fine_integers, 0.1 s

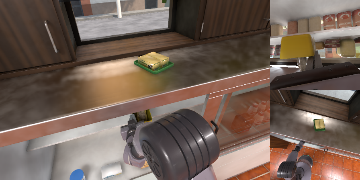R 472 -413 967, 52 -80 -28, 79 58 -18, 2. Camera 173 43 1525, 42 -70 -58, -88 -47 -6
47176,-41277,96669,7589,17827,-8097,203

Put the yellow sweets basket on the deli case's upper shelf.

50788,-43990,96364,6535,17785,-7133,0
